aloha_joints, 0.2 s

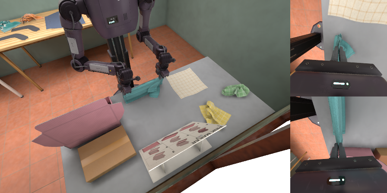R joints 7 19 -48 104 45 -115 91, 349 -122 124, -16 -17 -97, 99 1 -16, 3. L joints -13 -4 -2 112 -14 -109 -75, 345 179 125, -17 0 -99, 99 0 -17, 4. Torso joints 870. Base. Camera 925 -208 885, -52 22 -83, 45 89 -4
[-0.227, -0.077, -0.037, 1.951, -0.241, -1.900, -1.307, 0.03, 0.126, 0.327, -0.841, 1.808, 0.778, -2.013, 1.593, 0.03, 0.870, 0.000, 0.000, 0.000]

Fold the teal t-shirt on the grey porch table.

[-0.141, -0.085, -0.025, 1.836, -0.231, -1.942, -1.317, 0.01, 0.104, 0.232, -0.710, 1.715, 0.625, -2.010, 1.601, 0.01, 0.870, 0.000, 0.000, 0.000]
